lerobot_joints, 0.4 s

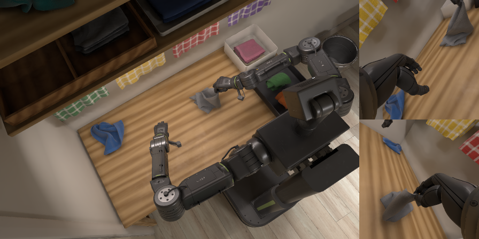R joints 71 31 -96 115 25 -51 62, 473 46 973, 17 16 -97, 72 65 23, 0, tips 13 40 101, 19 47 106, 3 46 104, -11 41 103, -24 44 92. L joints 15 101 -45 118 91 -16 -7, 420 386 988, 9 -5 -99, -90 42 -10, 42, tips 12 -12 104, 18 -67 105, 3 -67 105, -10 -67 102, -23 -69 92. Torso joints 803. Base. Camera -59 452 2288, 36 -11 -93, -52 -85 -10
{"right_j1.pos": 70.8, "right_j2.pos": 30.6, "right_j3.pos": -95.7, "right_j4.pos": 114.5, "right_j5.pos": 24.9, "right_j6.pos": -50.8, "right_j7.pos": 62.5, "right_grip.pos": 0, "right_thumb_x.pos": 13.4, "right_thumb_y.pos": 40.1, "right_thumb_z.pos": 101.3, "right_index_x.pos": 18.9, "right_index_y.pos": 47.3, "right_index_z.pos": 105.6, "right_middle_x.pos": 3.3, "right_middle_y.pos": 45.9, "right_middle_z.pos": 104.2, "right_ring_x.pos": -10.7, "right_ring_y.pos": 41.0, "right_ring_z.pos": 102.5, "right_little_x.pos": -23.6, "right_little_y.pos": 43.5, "right_little_z.pos": 92.2, "left_j1.pos": 15.3, "left_j2.pos": 101.2, "left_j3.pos": -45.0, "left_j4.pos": 117.7, "left_j5.pos": 91.5, "left_j6.pos": -16.1, "left_j7.pos": -6.8, "left_grip.pos": 53, "left_thumb_x.pos": 12.3, "left_thumb_y.pos": -12.0, "left_thumb_z.pos": 104.4, "left_index_x.pos": 17.8, "left_index_y.pos": -66.8, "left_index_z.pos": 105.5, "left_middle_x.pos": 3.4, "left_middle_y.pos": -67.1, "left_middle_z.pos": 105.1, "left_ring_x.pos": -10.4, "left_ring_y.pos": -67.2, "left_ring_z.pos": 102.3, "left_little_x.pos": -22.9, "left_little_y.pos": -69.0, "left_little_z.pos": 91.6, "t1.pos": 802.6, "forward.pos": 0.0, "left.pos": 0.0, "turn_left.pos": 0.0}

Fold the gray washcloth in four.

{"right_j1.pos": 62.2, "right_j2.pos": 32.8, "right_j3.pos": -96.0, "right_j4.pos": 120.1, "right_j5.pos": 13.5, "right_j6.pos": -61.0, "right_j7.pos": 71.2, "right_grip.pos": 0, "right_thumb_x.pos": 17.1, "right_thumb_y.pos": 62.6, "right_thumb_z.pos": 87.4, "right_index_x.pos": 16.2, "right_index_y.pos": 29.5, "right_index_z.pos": 97.3, "right_middle_x.pos": 3.9, "right_middle_y.pos": 38.7, "right_middle_z.pos": 100.6, "right_ring_x.pos": -10.7, "right_ring_y.pos": 41.0, "right_ring_z.pos": 102.5, "right_little_x.pos": -23.6, "right_little_y.pos": 43.5, "right_little_z.pos": 92.2, "left_j1.pos": 15.3, "left_j2.pos": 101.2, "left_j3.pos": -44.9, "left_j4.pos": 117.7, "left_j5.pos": 91.5, "left_j6.pos": -16.2, "left_j7.pos": -6.8, "left_grip.pos": 53, "left_thumb_x.pos": 12.4, "left_thumb_y.pos": -11.7, "left_thumb_z.pos": 104.5, "left_index_x.pos": 17.8, "left_index_y.pos": -66.9, "left_index_z.pos": 105.7, "left_middle_x.pos": 3.3, "left_middle_y.pos": -67.2, "left_middle_z.pos": 105.1, "left_ring_x.pos": -10.5, "left_ring_y.pos": -67.7, "left_ring_z.pos": 102.3, "left_little_x.pos": -23.1, "left_little_y.pos": -69.0, "left_little_z.pos": 91.4, "t1.pos": 802.6, "forward.pos": 0.0, "left.pos": 0.0, "turn_left.pos": 0.0}
